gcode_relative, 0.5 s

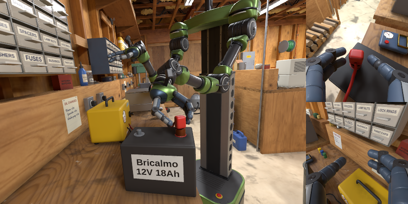R 728 -159 1276, 96 -4 -27, 0 -99 12, 42, tips 0 -30 145, 12 29 146, -12 29 147. L 803 256 1064, 35 74 -58, 89 -45 -4, 41, tips 0 29 145, 12 -29 147, -12 -29 147. Camera 1124 485 1194, -69 -70 -19, -70 71 -7

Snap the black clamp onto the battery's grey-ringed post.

T1 G91 G1 X0.0 Y0.2 Z0.0 A0.0 B0.0 C0.0 S41.7
T2 G91 G1 X-17.6 Y-41.5 Z47.3 A-0.7 B1.3 C-16.2 S39.7
T2 M100 (thumb) 0.0 -1.3 -0.2
T2 M100 (index) 0.0 1.8 0.1
T2 M100 (middle) 0.0 0.9 0.1
